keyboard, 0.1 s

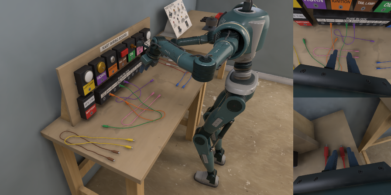R 94 865 1771, -57 74 35, 54 2 84, 28. L -19 607 1094, -36 87 33, 67 0 74, 28. Base. Camera 882, 0 59 81, 100 1 0

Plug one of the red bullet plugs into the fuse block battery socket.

-
